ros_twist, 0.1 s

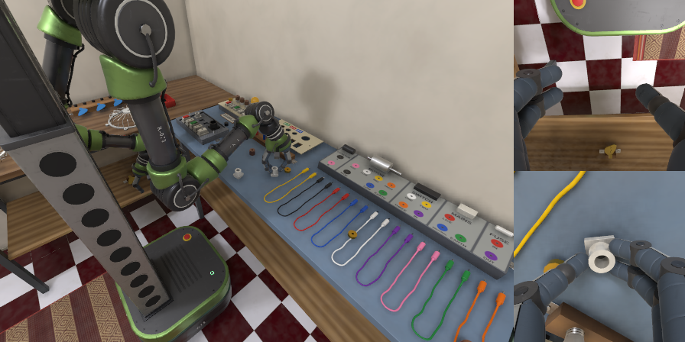R 465 -223 834, -3 2 -100, -75 66 4, 17, tips 0 -17 145, 12 17 147, -12 16 147. L 93 230 625, 0 0 -100, -99 12 0, 69, tips 0 44 145, 12 -42 147, -12 -42 147. Base. Camera -30 -709 1413, 48 58 -65, 77 -64 0

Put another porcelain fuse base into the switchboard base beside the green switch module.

right_twist: {linear: {x: 0.000, y: 0.000, z: 0.000}, angular: {x: 0.00, y: 0.00, z: 0.00}}
right_gripper: {position: 0.001}
right_thumb: {thumb_x: 0.000, thumb_y: 0.047, thumb_z: -0.016}
right_index: {index_x: 0.000, index_y: -0.034, index_z: -0.011}
right_middle: {middle_x: 0.000, middle_y: -0.042, middle_z: -0.014}
left_twist: {linear: {x: 0.000, y: 0.000, z: 0.000}, angular: {x: 0.00, y: 0.00, z: 0.00}}
left_gripper: {position: 0.070}
left_thumb: {thumb_x: 0.000, thumb_y: 0.000, thumb_z: 0.000}
left_index: {index_x: 0.000, index_y: 0.000, index_z: 0.000}
left_middle: {middle_x: 0.000, middle_y: 0.000, middle_z: 0.000}
cmd_vel: {linear: {x: 0.000, y: 0.000}, angular: {z: 0.00}}
